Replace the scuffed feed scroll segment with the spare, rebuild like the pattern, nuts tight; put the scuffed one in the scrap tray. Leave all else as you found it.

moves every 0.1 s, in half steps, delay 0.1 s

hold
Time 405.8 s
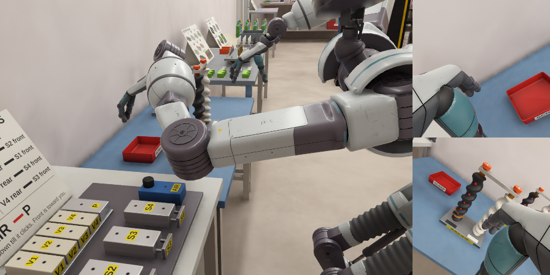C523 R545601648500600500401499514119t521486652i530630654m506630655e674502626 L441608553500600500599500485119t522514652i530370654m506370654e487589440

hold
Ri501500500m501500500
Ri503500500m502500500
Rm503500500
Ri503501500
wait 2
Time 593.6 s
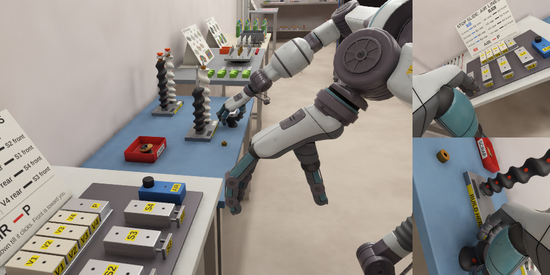C523 R524655662485587548405500470050t521521653i533593655m509592654e647539636 L528583377500600500600500500119t522514652i530370654m506370654e632542291

Rt500504500i500495500m500495500
Rt500504500i500495500m500495500
Rt500504500i500495500m500495500
Rt500499500i500495500m500501500
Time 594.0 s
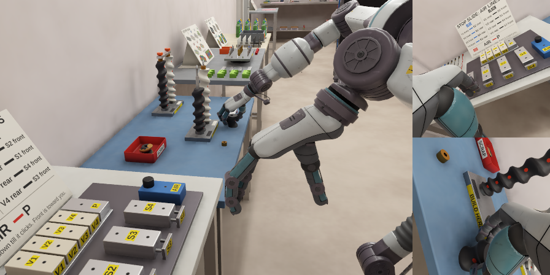C523 R524655662485587548405500470041t521525653i533586655m509588655e647539636 L528583377500600500600500500119t522514652i530370654m506370654e632542291

Rt500498500i500495500
Rt500503500i500499500m500497499
Rt501510499i500498499m500494499
Rt501516497i499496498m499492498
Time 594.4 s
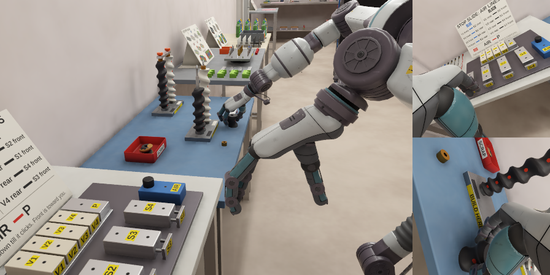C523 R524655662485587548405500470040t521524653i534584655m509587654e647539636 L528583377500600500600500500119t522514652i530370654m506370654e632542291

R500496500t500511499i499497499m499494499
R500476500m500494498
R500450500t500508499i500496499
R501422498t500509498m500493498
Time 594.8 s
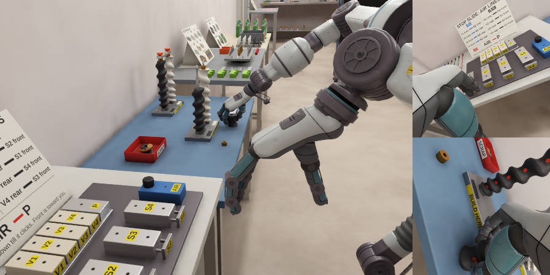C523 R524652662485587548405500470038t522527653i533584654m509587655e649537636 L528583377500600500600500500119t522514652i530370654m506370654e632542291

R498400496e541474496
R492392493t500511498i499495499m500492498
R487390490t500512498i499494499m500491497
R485392489
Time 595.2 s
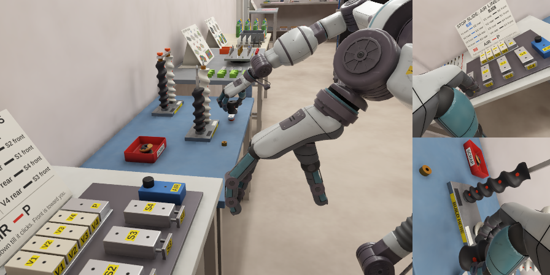C523 R523631661485586548405500470037t522527653i534583654m509587655e657531635 L528583377500600500600500500119t522514652i530370654m506370654e632542291

R480392486i499495499
R480392486
R479392485500498500500
R477394484e507502500
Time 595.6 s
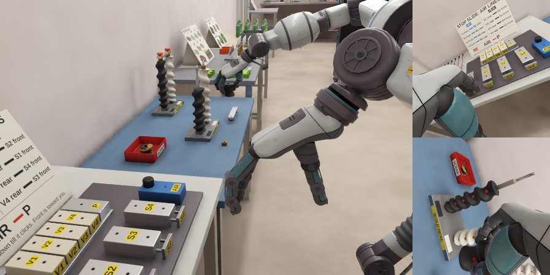C523 R520608658485587548405500470037t522527653i534583654m509587655e660528634 L528583377500600500600500500119t522514652i530370654m506370654e631542291

R471396478
R463400472
R457408466
R450412459
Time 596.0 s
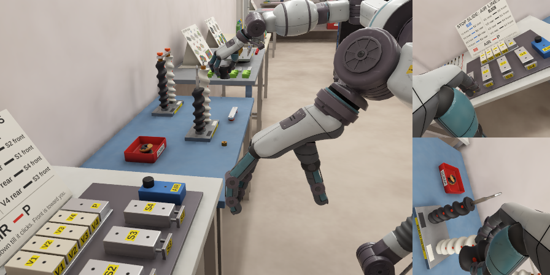C523 R513587653485587548405500469037t522527653i534583654m509587655e657530635 L528583377500600500600500500119t522514652i530370654m506370654e631542291

R443416455
R437424449
R433434447
R426452443
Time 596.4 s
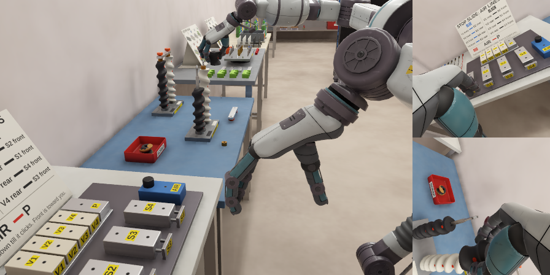C523 R503571645485587547405500469037t522527653i534583654m509587655e647533636 L528583377500600500600500500119t522514652i530370654m506370654e631542291

R426472441
R437492449
R456502465
R478502482
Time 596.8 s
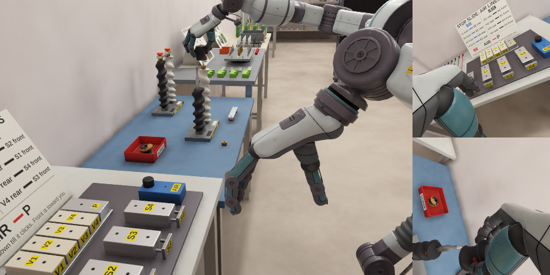C523 R487565632485587547405500469037t522527653i534583654m509587655e627541634 L528583377500600500600500500119t522514652i530370654m506370654e631542291

R495500493
hold
hold
R502518501502494504500
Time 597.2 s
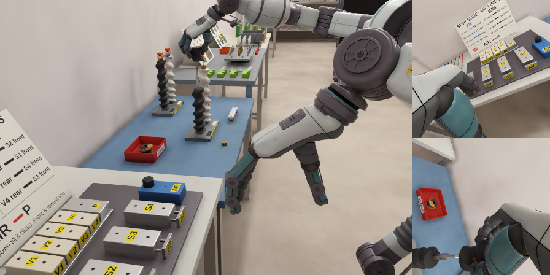C523 R486565631485587548405500469037t522527653i534583654m509587655e626541634 L528583377500600500600500500119t522514652i530370654m506370654e631542291

R503534499504490505500
R504544500
R502544501501498503500
R502560501
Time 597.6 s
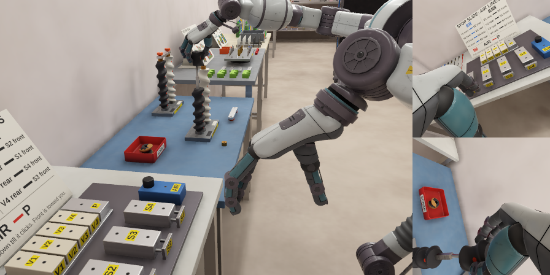C523 R486572631481585549406499465037t522527653i534583654m509587655e630541635 L528583377500600500600500500119t522514652i530370654m506370654e632542291

R501576498
R501586498
R500582500
R502566501
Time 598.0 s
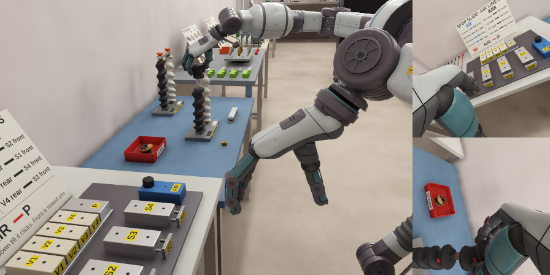C523 R486588631480585549406498465037t522527653i534583654m509587655e631542635 L528583377500600500600500500119t522514652i530370654m506370654e632542291

R503544499t499512498
R503522499
hold
hold
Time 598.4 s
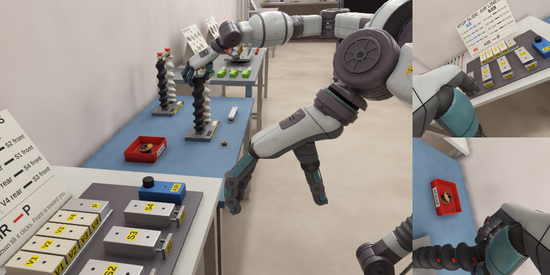C523 R486596631480585549406498465037t521527653i534583654m509587655e632543635 L528583377500600500600500500119t522514652i530370654m506370654e632542291

Rt500509499i499496499m500493498
Rt500503500i500499500m500498500
Rt500499500i500501500m500501500
hold
Rt500499500i500501500
Rt500499500i500501500m500500499
Rt500497500i500503500m500502500
Rt500494500i500509500m500507500
Rt501491500i500512500m500511499
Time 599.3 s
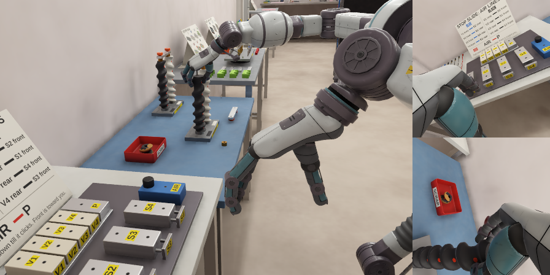C523 R486596631480585549406498465042t521525653i534586655m509590655e632543635 L528583377500600500600500500119t522514652i530370654m506370654e632542291

R500500500t501489500i500513500m500511499
Ri500509500m500507500
Rt500497500
hold
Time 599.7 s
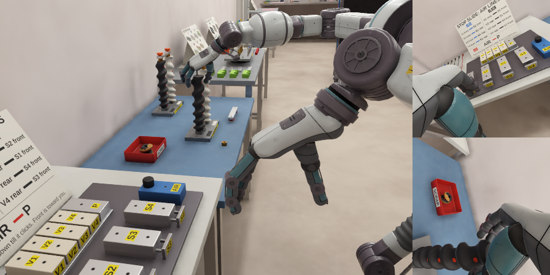C523 R486596631480585549406498465066t521514653i534600655m509602654e632543635 L528583377500600500600500500119t522514652i530370654m506370654e632542291

hold
R502498497m500499500
R507492481
R516486461
R526482439498500499500
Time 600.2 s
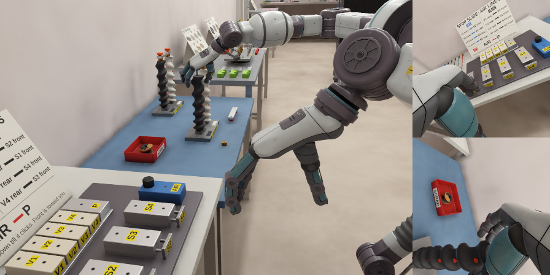C523 R487595628480585549406498465067t521514653i534602655m509602655e633542635 L528583377500600500600500500119t522514652i530370654m506370654e632542291

R534488430494504499500
R537522440488510497500
R538560462481516496500
R535590479475520495500
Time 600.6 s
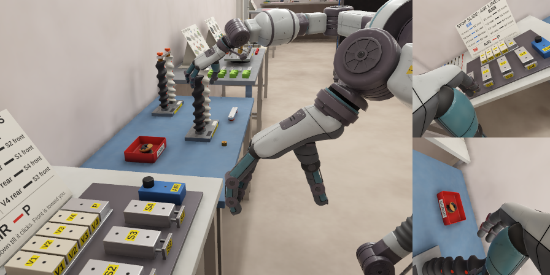C523 R494597615483588544405497470067t521514653i534602655m509602655e636540635 L528583377500600500600500500119t522514652i530370654m506370654e632542291

R536600486472524496500
R535602488472524496500
R537602489472524496500
R537602489471522497500
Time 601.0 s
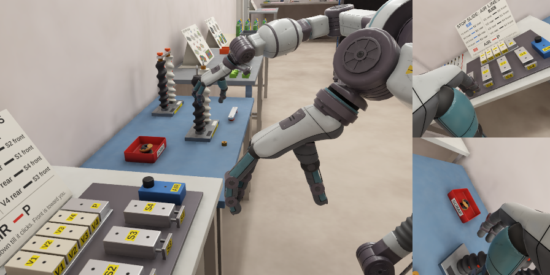C523 R501615612491595531401496485067t521514653i534602655m509602655e637540636 L528583377500600500600500500119t522514652i530370654m506370654e632542291

R537602489471522497500
R535600488472522496500
R534596490475522495500
R527576493479518497500
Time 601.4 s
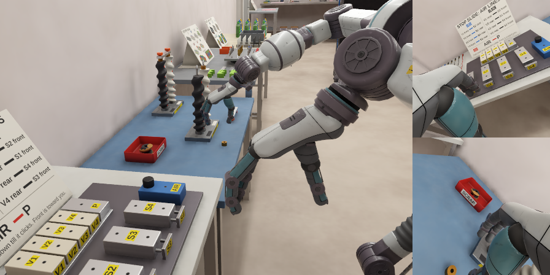C523 R509637608498599511400497502067t521514653i534602655m509602655e638542635 L528583377500600500600500500119t522514652i530370654m506370654e632542291

R520554493485512498500
R511528497
R503510499498502499500
R500500500
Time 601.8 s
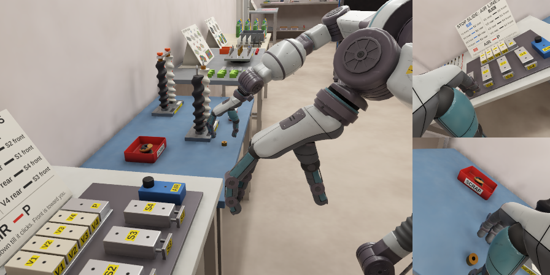C523 R513650607500600500401500512067t521514653i534602655m509602655e637544635 L528583377500600500600500500119t522514652i530370654m506370654e632542291

hold
Rt500502500i500498500m500498500
Rt500505500i500495500m500494500
Rt500509500i500491500m500491500
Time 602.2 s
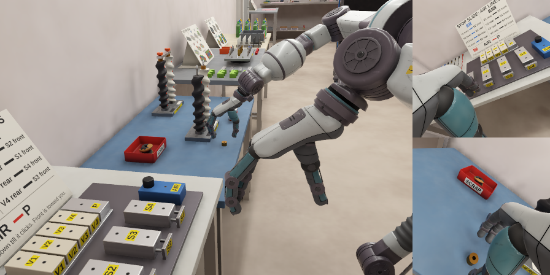C523 R513650607500600500401500512066t521515653i534601655m509601655e637544635 L528583377500600500600500500119t522514652i530370654m506370654e632542291

Rt500511500i500490500m500490500
Rt500504500i500495500m500495500
Rt500503500i500496500m500496500
Rt500502500
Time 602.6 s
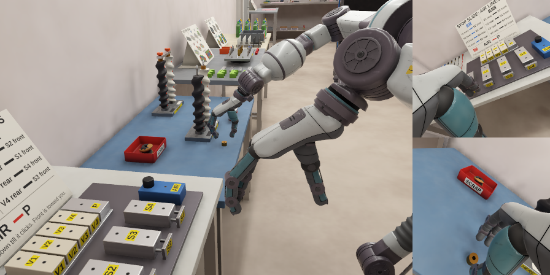C523 R513650607500600500401500512044t521525653i534590655m509590655e637544635 L528583377500600500600500500119t522514652i530370654m506370654e632542291

Rt500502500
Rt499500500
Rt500501500i500499500m500499500
R500502500m500500499
R500518500m500500499
R500536500t500501500m500501500
R501542498m500500501
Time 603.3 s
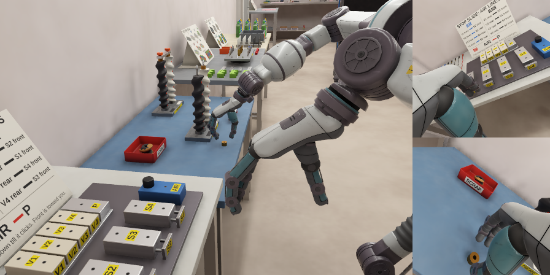C523 R513653607500600500401500512042t521526653i534589655m509589654e636545635 L528583377500600500600500500119t522514652i530370654m506370654e632542291

R500534500
R500520500
hold
hold
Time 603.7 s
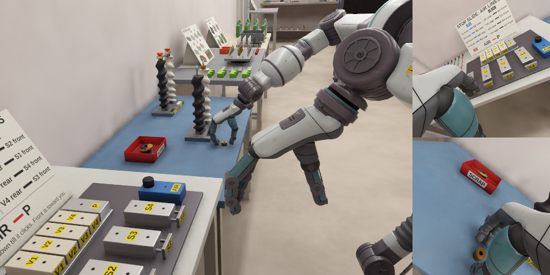C523 R513658607500600500401500512042t521526653i534589655m509589655e634547635 L528583377500600500600500500119t522514652i530370654m506370654e632542291

hold
R501500503t500504500i500496500m500496500
Rt500505500i500495500m500494500
Rt500505500i500495500m500494500
Rt500504500i500495500m500494500
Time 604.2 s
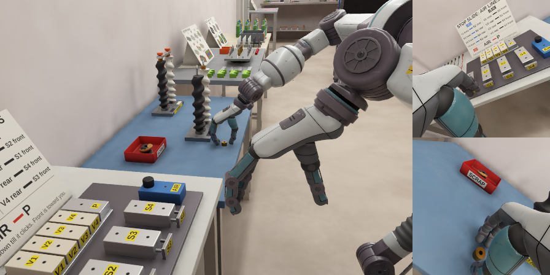C523 R513658607500600500401500512034t521530653i534585655m509585655e634547635 L528583377500600500600500500119t522514652i530370654m506370654e632542291

Rt500504500i500495500m500494500
Rt500504500i500495500m500494500
Rt500504500i500494500m500494500
Rt500504500i500494500m500494500
